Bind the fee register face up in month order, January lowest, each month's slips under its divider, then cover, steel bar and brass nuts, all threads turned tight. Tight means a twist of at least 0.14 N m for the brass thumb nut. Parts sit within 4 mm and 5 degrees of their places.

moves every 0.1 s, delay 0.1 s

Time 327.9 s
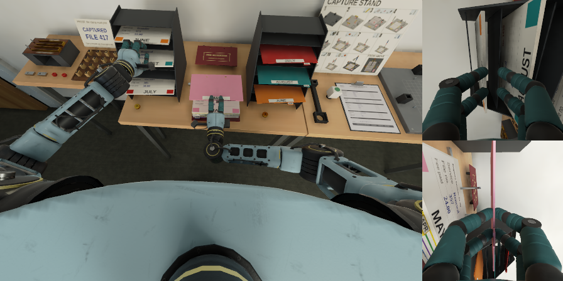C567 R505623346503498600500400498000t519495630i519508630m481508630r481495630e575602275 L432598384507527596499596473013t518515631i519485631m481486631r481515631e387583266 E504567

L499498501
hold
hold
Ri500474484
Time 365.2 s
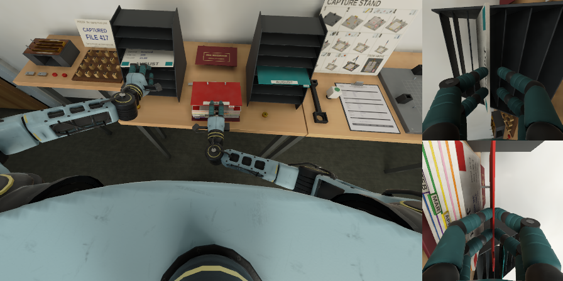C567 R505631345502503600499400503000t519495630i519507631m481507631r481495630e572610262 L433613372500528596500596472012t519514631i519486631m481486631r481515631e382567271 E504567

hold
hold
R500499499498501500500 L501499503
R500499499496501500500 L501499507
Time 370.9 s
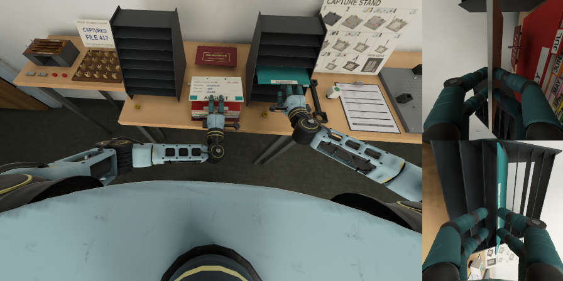C567 R575621355503527596501404527013t519485631i519514631m481514631r481486631e619579247 L504623346503492600500600508000t519507629i519491631m481491631r481507629e431605280 E504567

hold
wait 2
R498499499 L498499499
R497499499 L496499500i500529481r500480490
hold
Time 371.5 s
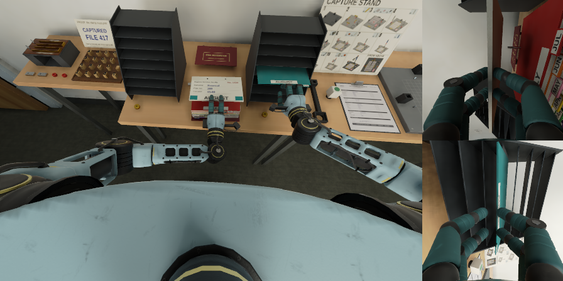C567 R575621355503527596501404527013t519485631i519514631m481514631r481486631e619579247 L504623346503492600500600508000t519507629i519491631m481491631r481507629e431605281 E504567

hold
R498499499
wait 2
L500504499
L501507500501499500500e506500502
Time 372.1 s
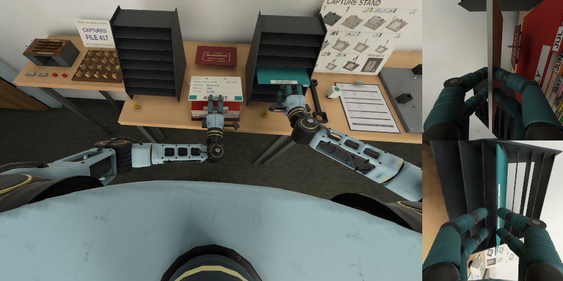C567 R575621355503527596501404527013t519485631i519514631m481514631r481486631e619579247 L504623346503492600500600508000t519507629i519491631m481491631r481507630e430605281 E504567

L501509500500499500500
L501507500499499500500
L500505500497500500500t500488495i500529480m500529481
L500503500496500500500
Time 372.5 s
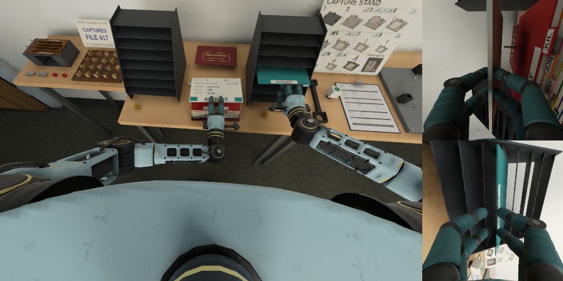C567 R575621355503527596501404527013t519485631i519514631m481514631r481486631e619579247 L504625346502492600500600508000t519507629i519491631m481491631r481507630e432605281 E504567

L499502500495500500500
L499502499495500500500
L499502499495500500500
L499502499495500500500
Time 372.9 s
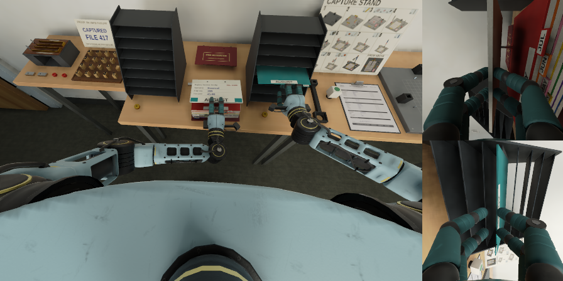C567 R575621355503527596501404527013t519485631i519514631m481514631r481486631e619579247 L505627347502498600500600502000t519507630i519491631m481491631r481507630e431605281 E504567

L499501500
hold
hold
hold
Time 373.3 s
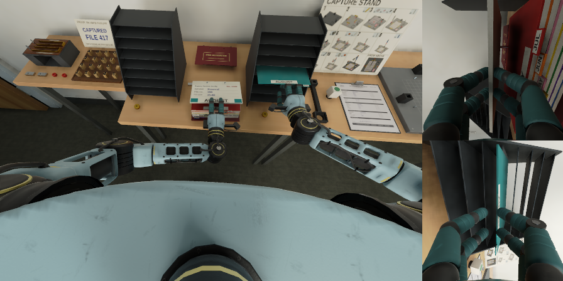C567 R575621355503527596501404527013t519485631i519514631m481514631r481486631e619579247 L505628347502502600500600498000t519507630i519491631m481491631r481507630e431605280 E504567

R499499503 L499499498499500500500
R500499507 L499499498497500500500
R500499512 L498500499495500500500
R500498514 L499500499495500500500
R500498516
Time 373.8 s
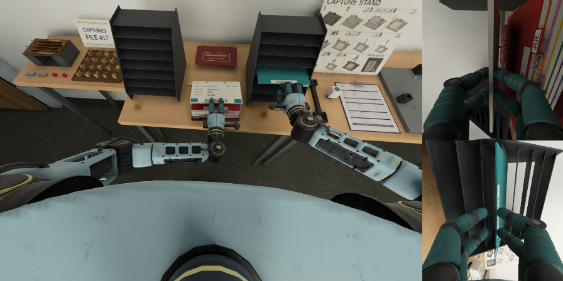C567 R575621358503527596501404527013t519485631i519514631m481514631r481486631e618580248 L504628347502506600500600494000t519507630i519491631m481491631r481507630e430605280 E504567

R499498516e495503512 L499499499
R500499514
R500498512
hold
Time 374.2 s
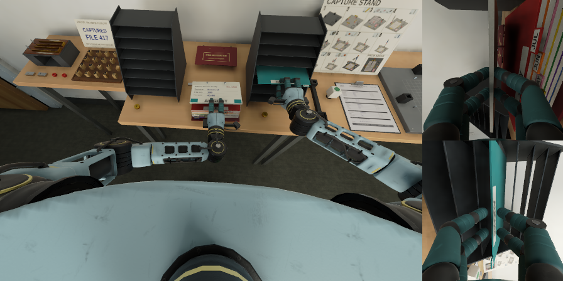C567 R575621363503527596501404527013t519485631i519514631m481514631r481486631e616582252 L504628347502509600499600491000t519507630i519491631m481492631r481508630e430605280 E504567

hold
R499499500
Rt500504500i500495500m500495500r500505500
hold
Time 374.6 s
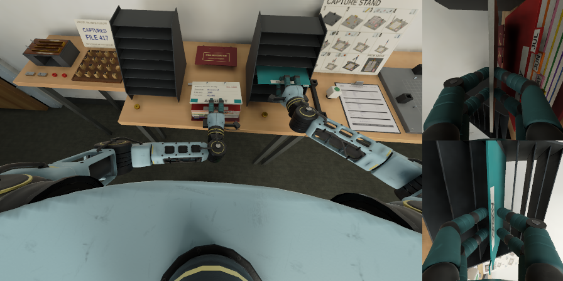C567 R575621365503527596501404527013t519485631i519514631m481514631r481486631e616582253 L504628347502509600499600491000t519507630i519491631m481492631r481508630e430605280 E504567

Rt500504500r500505500
Rt500505500i500495500m500495500r500505500
Ri500495500m500495500r500505500
Rt500505500m500495500r500505500
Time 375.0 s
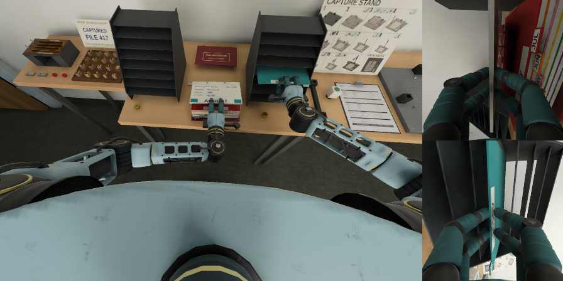C567 R575621365503527596501404527002t519491631i519509631m481509631r481491631e616582253 L504628347502509600499600491000t519507630i519491631m481492631r481508630e430605280 E504567

Rt500503499i500495498m500495498r500505498
Rt500509495i500485492m500485492r500515492 Lt500489495i500529480m500529480r500480490
Rt500515491i500476485m500476485r500524485
Rt500516490i500475484m500475483r500526483
Rt500516491i500476485m500476485r500525484
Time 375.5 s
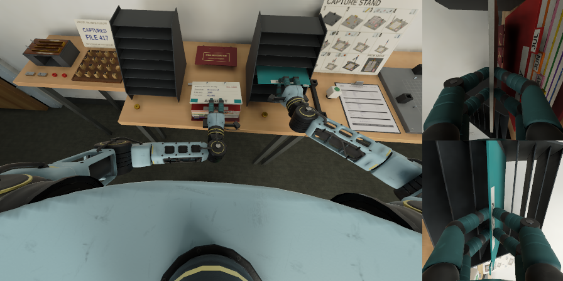C567 R575621365503527596501404527000t519493630i519506630m481506631r481493631e616582253 L504628347502509600499600491000t519508630i519492631m481492631r481508630e430605280 E504567

Ri500477486
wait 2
L499500499498500500500t500494498i500516492m500516492r500490496
L499500499496500500500t500499500i500499500m500501500r500501500
L499500499493500500500t500502500i500498500m500498500r500502500
L499501500491500500500t500504500i500496500m500496500r500504500
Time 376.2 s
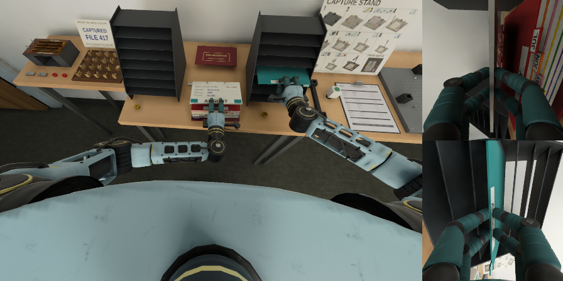C567 R575621366503527596501404527000t519493630i519506630m481506630r481493631e616582253 L504628347502511599499599489001t519508630i519491631m481491631r481509630e430605280 E504567

L499501500490500500500t500504499m500496499
R499499498 L499501500490500500500t500503500
R498498492501500500500 L499501499489500500500r500501500
R497497484504500499500 L499501499489500500500r500501499
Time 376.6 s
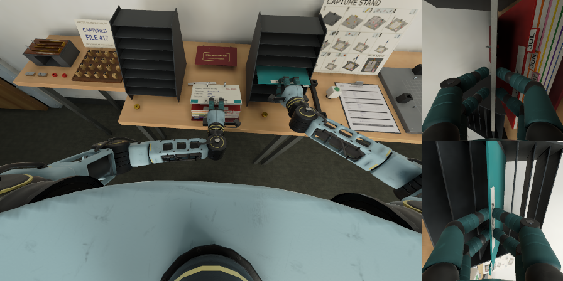C567 R575621365503527596501404527000t519493630i519506630m481506630r481493631e616582253 L504629347502522598499598478009t519513630i519487631m481487631r481513631e429605280 E504567

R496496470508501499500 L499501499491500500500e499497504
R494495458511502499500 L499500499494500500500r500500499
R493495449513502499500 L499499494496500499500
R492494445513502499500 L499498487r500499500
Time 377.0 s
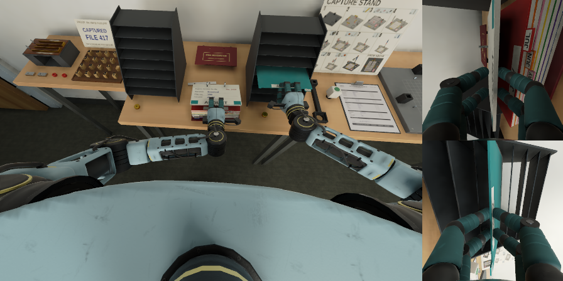C567 R574620357505520598501402520000t519493630i519506630m481506630r481493631e617582248 L504630347502533595499595467010t519513631i519487631m481486630r481514630e428604281 E504567

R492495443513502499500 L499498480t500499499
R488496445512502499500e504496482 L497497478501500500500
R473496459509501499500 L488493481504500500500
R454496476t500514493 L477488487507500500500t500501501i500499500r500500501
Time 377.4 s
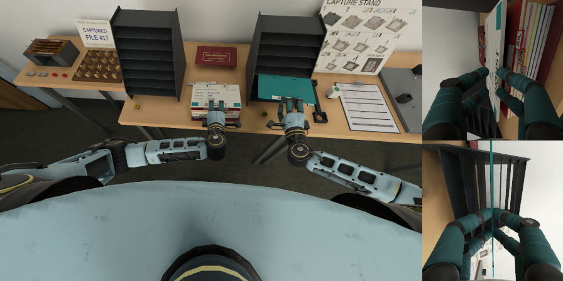C567 R572618338507506600500400506000t519493630i519506630m481506630r481494631e619580239 L504629342502534594500594466009t519513630i519487631m481486630r481513630e427605280 E504567

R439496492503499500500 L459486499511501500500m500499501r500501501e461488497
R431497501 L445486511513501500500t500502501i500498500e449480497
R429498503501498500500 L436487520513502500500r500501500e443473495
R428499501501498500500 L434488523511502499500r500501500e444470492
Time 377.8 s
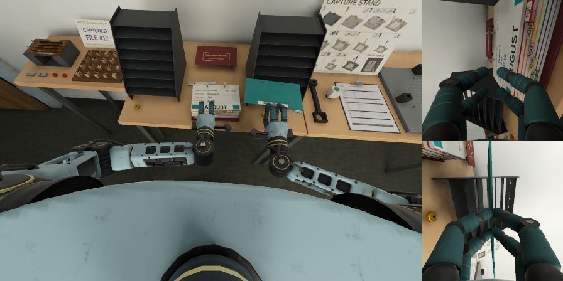C567 R554617333507501600500400501000t519493630i519506630m481506630r481494630e611592240 L493625340503524597499597476011t519514631i519486631m481486631r481514631e415602278 E504567

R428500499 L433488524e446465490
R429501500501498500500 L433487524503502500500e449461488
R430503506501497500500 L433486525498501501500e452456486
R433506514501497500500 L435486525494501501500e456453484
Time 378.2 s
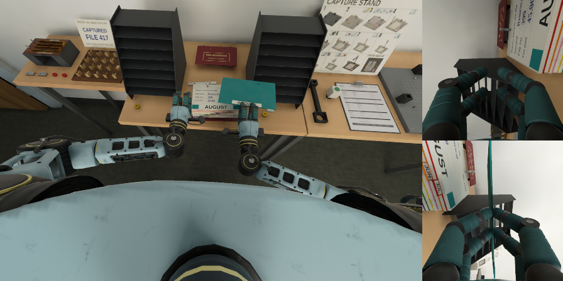C567 R530617334506500600500400500000t519493630i519506630m481506630r481494630e594606245 L470621349506515599500599485013t519515631i519485631m481485631r481515631e397590275 E504567

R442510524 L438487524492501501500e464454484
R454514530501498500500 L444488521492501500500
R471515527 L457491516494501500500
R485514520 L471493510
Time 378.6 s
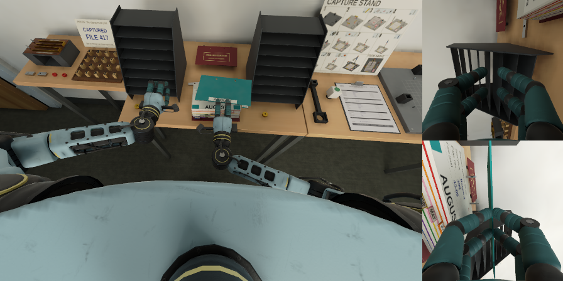C567 R509620341504498600500400498000t519493630i519506630m481506630r481494630e575613253 L449617357507523597498597477013t519515631i519485631m481485631r481515631e383574269 E504567

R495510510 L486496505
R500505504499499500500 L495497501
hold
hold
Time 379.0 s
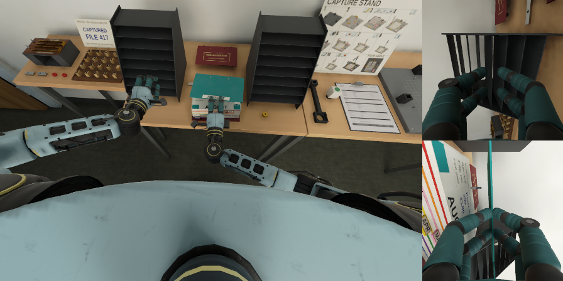C567 R504624346503498600500400498000t519493630i519506630m481506630r481494630e570613256 L441615360508526596498597474013t519515631i519485631m481485631r481515631e380569266 E504567

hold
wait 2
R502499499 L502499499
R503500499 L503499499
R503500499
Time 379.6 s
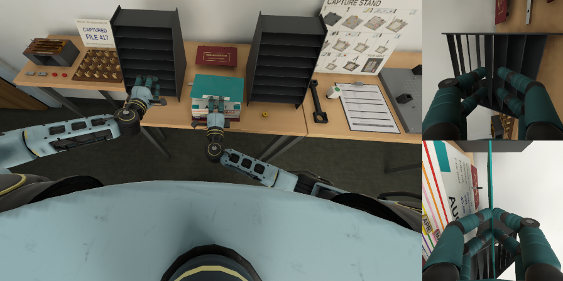C567 R504624346502499600500400499000t519493630i519506630m481506630r481494630e570613256 L441615360508526596498597474013t519515631i519485631m481485631r481515631e380569266 E504567

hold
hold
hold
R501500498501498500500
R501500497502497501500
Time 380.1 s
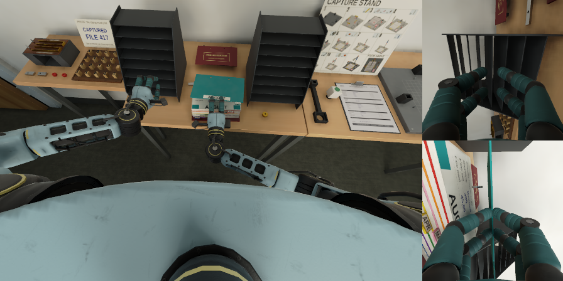C567 R505624346502499600499400499000t519493630i519506630m481506630r481494630e571613256 L441615360508526596498597474013t519515631i519485631m481485631r481515631e380569266 E504567

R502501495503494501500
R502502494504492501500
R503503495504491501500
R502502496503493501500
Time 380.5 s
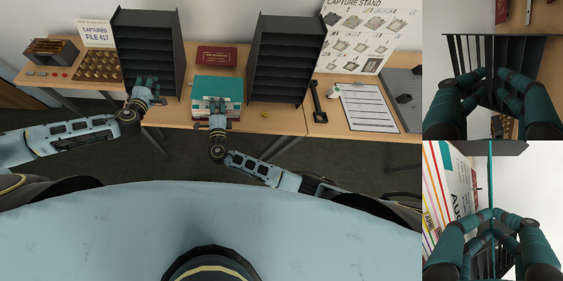C567 R505624345496496600501400496000t519493630i519506630m481506630r481494630e574612256 L441615360508526596498597474013t519515631i519485631m481485631r481515631e380569266 E504567

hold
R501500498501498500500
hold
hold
